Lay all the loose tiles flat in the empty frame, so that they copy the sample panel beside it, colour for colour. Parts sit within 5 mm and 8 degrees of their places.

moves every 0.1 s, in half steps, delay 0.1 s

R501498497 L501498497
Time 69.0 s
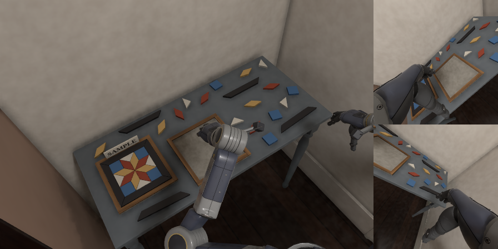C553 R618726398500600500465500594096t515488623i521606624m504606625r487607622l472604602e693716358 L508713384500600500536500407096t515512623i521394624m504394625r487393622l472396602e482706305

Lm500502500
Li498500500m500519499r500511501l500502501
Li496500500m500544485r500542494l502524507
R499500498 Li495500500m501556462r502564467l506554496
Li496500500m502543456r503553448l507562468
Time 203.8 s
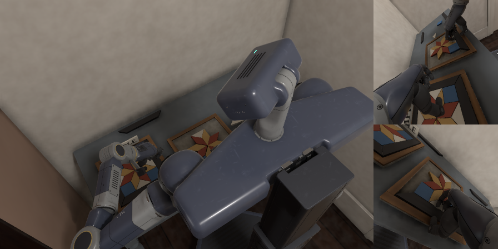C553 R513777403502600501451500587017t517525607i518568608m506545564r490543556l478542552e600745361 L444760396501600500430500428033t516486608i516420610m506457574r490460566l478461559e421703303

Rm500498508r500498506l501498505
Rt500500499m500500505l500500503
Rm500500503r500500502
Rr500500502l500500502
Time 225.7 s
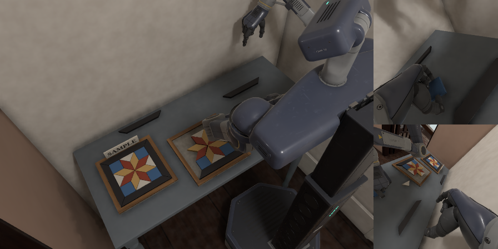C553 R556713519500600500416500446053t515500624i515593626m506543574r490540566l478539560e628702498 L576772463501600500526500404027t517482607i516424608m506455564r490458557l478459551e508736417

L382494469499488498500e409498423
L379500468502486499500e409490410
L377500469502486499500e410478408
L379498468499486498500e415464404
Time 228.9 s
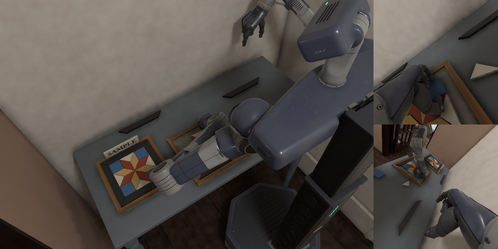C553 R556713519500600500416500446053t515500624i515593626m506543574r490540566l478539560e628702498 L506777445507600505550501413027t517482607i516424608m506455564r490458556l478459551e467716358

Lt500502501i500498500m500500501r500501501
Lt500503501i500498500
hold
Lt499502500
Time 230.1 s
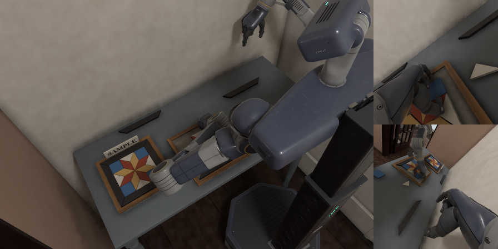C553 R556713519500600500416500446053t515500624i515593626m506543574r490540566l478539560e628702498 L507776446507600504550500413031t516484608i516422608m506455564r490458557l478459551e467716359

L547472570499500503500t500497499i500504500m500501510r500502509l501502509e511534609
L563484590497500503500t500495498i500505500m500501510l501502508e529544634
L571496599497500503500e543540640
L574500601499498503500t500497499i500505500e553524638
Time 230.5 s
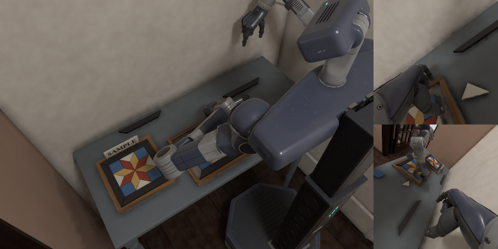C553 R556713519500600500416500446053t515500624i515593626m506543574r490540566l478539560e628702498 L515770460506600503550500413027t516483607i516424608m506457572r490460564l479461558e469722379

L574498601500498504500t500496500i500503500e559508630
L572498601500500504500t500498500i500501500e565496623
L572498601500500504500i500502499m500500499e570484613
L569498600i500501500m500499500e574476602
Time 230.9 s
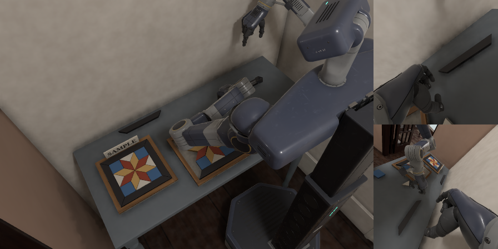C553 R556713519500600500416500446053t515500624i515593626m506543574r490540566l478539560e628702498 L531770482503600501550499414021t516479607i517429608m506457574r490460566l479461559e482725408

L566498597501500502500i500503499m500500499e576472589
L557504583t501496499i501505499m500500498r500499498l500500498e571476572
L544508567503500501500t501499500i500499500m500500501r500499500l500500501e560480552
L527514543t500499500m500500501r500500501l500500501
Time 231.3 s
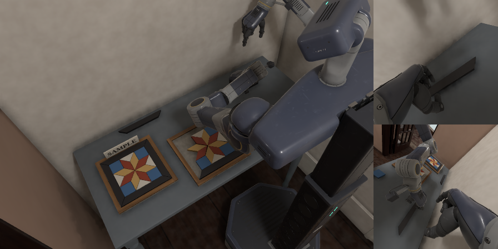C553 R556714519500600500416500446053t515500624i515593626m506543574r490540566l478539560e628702498 L546771503501600499551498414019t516478606i517431607m506456573r490460565l479461559e499720428

L513516523503500501500l500500501
L503512507503500501500
hold
L497498499
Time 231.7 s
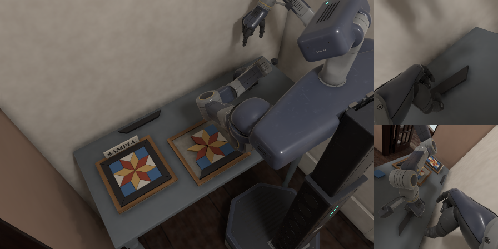C553 R556713519500600500416500446053t515500624i515593626m506543574r490540566l478539560e628702498 L550774509500600499551499414019t517477606i517429607m506456574r490460566l479461560e505718432

hold
hold
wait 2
L497498497
hold
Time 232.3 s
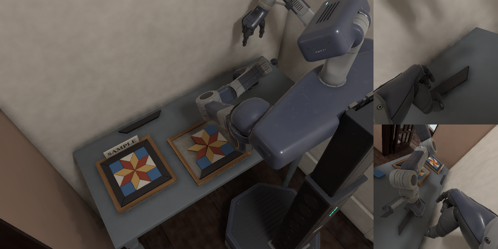C553 R556713519500600500416500446053t515500624i515593626m506543574r490540566l478539560e628702498 L550774509500600500551500414019t517477606i517429607m506456574r490460566l479461560e505719432

hold
hold
L499510496
L499522496
L499524496
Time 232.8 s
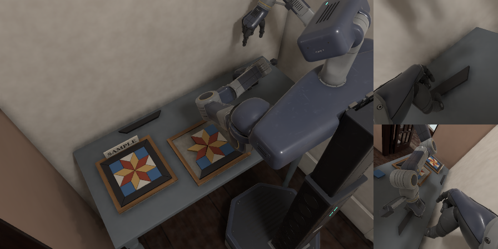C553 R556713519500600500416500446053t515500624i515593626m506543574r490540566l478539560e628702498 L549775509500600500551500414019t517477606i517429607m506456574r490460566l479461560e505719432

L497520499
L497516499
L499510496t500499500
L499506496t500497499i500502499m500500499r500500499
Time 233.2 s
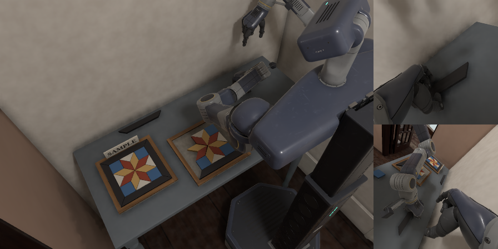C553 R556713519500600500416500446053t515500624i515593626m506543574r490540566l478539560e628702498 L549780509500600500551500414019t517477606i517429607m506456574r490460566l479461560e506721431

L499502498t500498500i500502500m500500501r499500500
Lt500498500i500503500m500500499r500500499
Lt501496499i501505499m500500497r500500497l500500497
Li501504499l501500497
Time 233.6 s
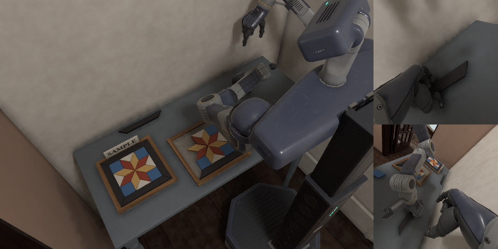C553 R556713519500600500416500446053t515500624i515593626m506543574r490540566l478539560e628702498 L549781509500600500551500414016t517475606i517431607m506456574r490460566l479461560e506721431

Lt500498499i500501499m500500497r500500497
Lt500496499i500502499m500500497r500500497l501499498
Li500503499m500500497l500500498
Lt501495499i501504499m500500497r500499497l500500498
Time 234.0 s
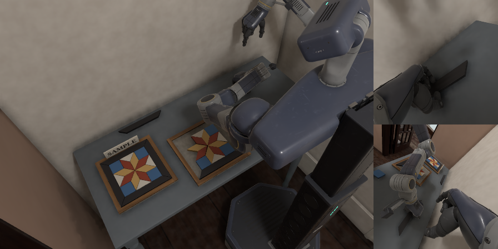C553 R556713519500600500416500446053t515500624i515593626m506543574r490540566l478539560e628702498 L549781509500600500551500414014t517473606i517433606m506456570r490460562l479461556e506721431

L499496498t501494499i501505499m500500497l500500498
L499490498t501493498i501506498m500500497r500499498
L499482498i501507498m500500497r500499498l500499498
L499478496t500492497i501508497m500499498r500499498
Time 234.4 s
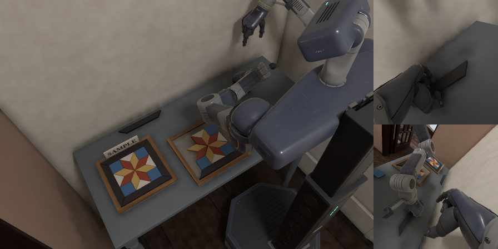C553 R556713519500600500416500446053t515500624i515593626m506543574r490540566l478539560e628702498 L549780509500600500551500414013t517473606i518433607m506456566r490459559l479460554e506721431

Lm500499498l500499498
L499492498r499499498
L499496498l500499499
hold
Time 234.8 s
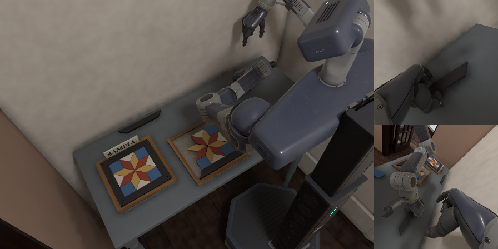C553 R556713519500600500416500446053t515500624i515593626m506543574r490540566l478539560e628702498 L549778509500600500551500414013t517473607i517433608m506455564r490458557l478459552e505720431

L500496496
L497482493502506499500e487490500
L494470483502512499500
L485464461500524500500
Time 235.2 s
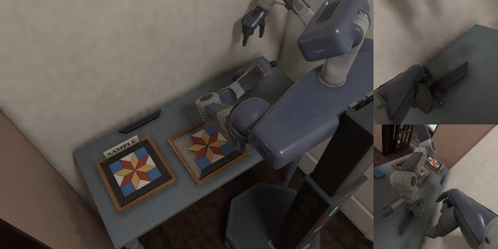C553 R556713519500600500416500446053t515500624i515593626m506543574r490540566l478539560e628702498 L549776509500600500549500413013t517473607i517433608m506455563r490458556l478459551e504720431

L476468434500536500500
L467480418499546498500e411508428
L467492412499552498500e411504416
L469496411499554498500e417498409
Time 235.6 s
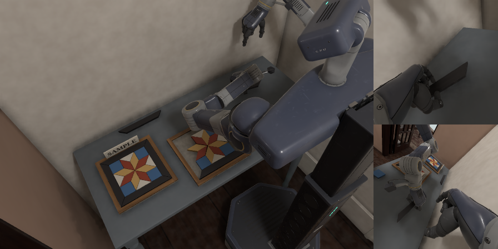C553 R556714519500600500416500446053t515500624i515593626m506543574r490540566l478539560e628702498 L544770497501600500526500404013t517473607i517433607m506455563r490458556l478459551e489720420

L472498412499556498500e423486409
L471498417499556498500e427470412
L469498418499556498500e433454418
L469500418499558498500e439438427
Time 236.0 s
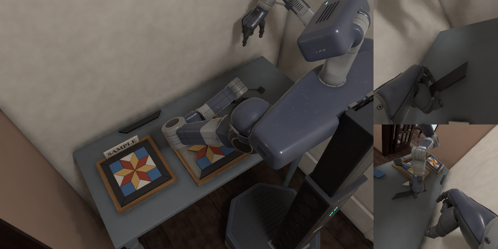C553 R556713519500600500416500446053t515500624i515593626m506543574r490540566l478539560e628702498 L538770478502600500485501401013t517473607i517433607m506455563r490458556l478459551e473718401

L469500418497558497500e445422439
L469498418497556497500e452404452
L469498416499554498500e463402458
L469500416499552498500e474422454
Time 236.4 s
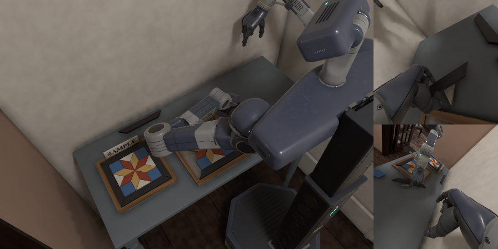C553 R556713519500600500416500446053t515500624i515593626m506543574r490540566l478539560e628702498 L531770460503600498445500416013t517473607i517433608m506455563r490458556l478459551e461702386

L469502418497548499500e486458445
L473504427497540499500e494486445
L480510439499532498500e501506451
L487516460499522498500
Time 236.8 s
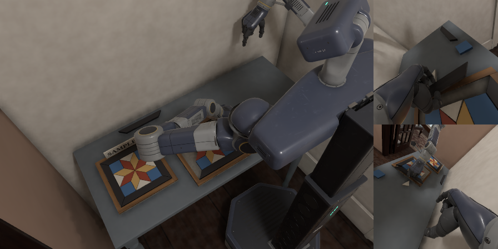C553 R556713519500600500416500446053t515500624i515593626m506543574r490540566l478539560e628702498 L525771443502600497420500440013t517473607i517433607m506455563r490458556l478459551e457691374

L492518478498512501500
L497512491498506501500
hold
hold
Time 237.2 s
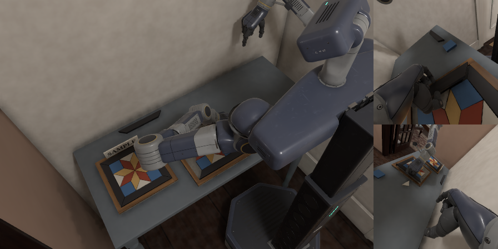C553 R556713519500600500416500446053t515500624i515593626m506543574r490540566l478539560e628702498 L522774437502600496413500450013t517473607i517433608m506455563r490458556l478459551e457694369

hold
hold
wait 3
L502500499
hold
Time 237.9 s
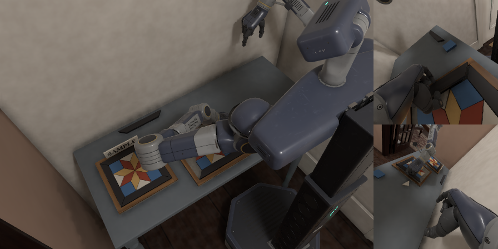C553 R556713519500600500416500446053t515500624i515593626m506543574r490540566l478539560e628702498 L522774437503600496413500450013t517473607i517433608m506455563r490458556l478459551e457694369

hold
hold
L502502499497500499500
L502504499
L502504499497500499500
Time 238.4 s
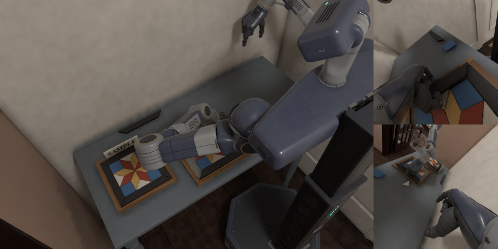C553 R556713519500600500416500446053t515500624i515593626m506543574r490540566l478539560e628702498 L523775437503600495413500450013t517473607i517433608m506455563r490458556l478459551e458694370

L501504497
L499502496
L496502495
L499502496
